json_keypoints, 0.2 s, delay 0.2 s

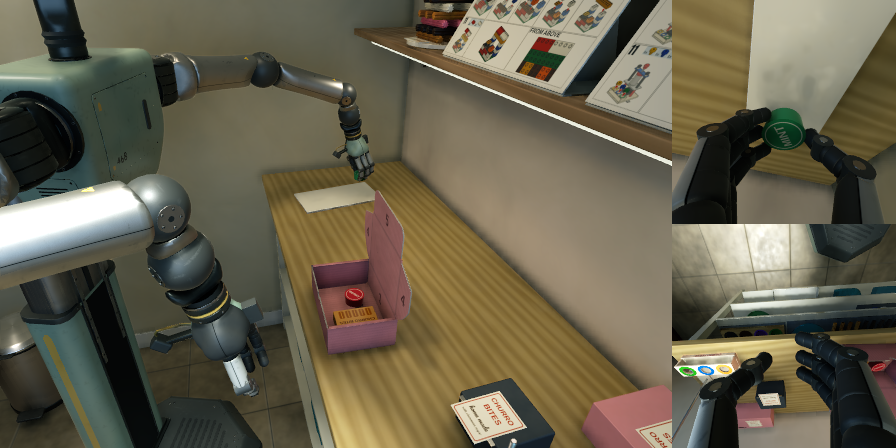R 427 -337 206, 24 9 -97, -34 94 0, 26, tips 0 -23 145, 23 21 147, 0 21 147, -23 21 146. L 570 702 98, 19 14 -97, -59 80 0, 43, tips 0 31 145, 23 -23 146, 0 -30 147, -23 -22 146. Base. Camera 591 -771 730, -7 86 -50, 100 8 0
{"right": {"points": [398.3, -347.6, 321.6, 434.9, -358.3, 205.5, 419.1, -315.0, 205.7], "thumb": [0.0, -22.8, 144.7], "index": [23.0, 21.4, 146.9], "middle": [0.0, 21.1, 146.7], "ring": [-23.0, 21.0, 146.2]}, "left": {"points": [546.6, 685.3, 214.8, 550.9, 727.8, 98.3, 588.4, 676.9, 98.3], "thumb": [0.0, 30.8, 144.9], "index": [23.0, -23.3, 146.4], "middle": [0.0, -30.1, 147.1], "ring": [-23.0, -21.6, 145.8]}, "base": [0.0, 0.0, 0.000]}

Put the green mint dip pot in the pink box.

{"right": {"points": [398.5, -348.1, 321.5, 435.1, -358.8, 205.4, 419.2, -315.2, 205.6], "thumb": [0.0, -22.8, 144.5], "index": [23.0, 20.8, 146.8], "middle": [0.0, 20.5, 146.7], "ring": [-23.0, 21.1, 146.1]}, "left": {"points": [546.6, 684.9, 254.2, 554.7, 721.4, 137.6, 583.7, 682.2, 137.6], "thumb": [0.0, 23.3, 143.6], "index": [23.0, -20.8, 146.0], "middle": [0.0, -20.4, 145.0], "ring": [-23.0, -21.5, 145.8]}, "base": [-0.1, 0.1, 0.000]}
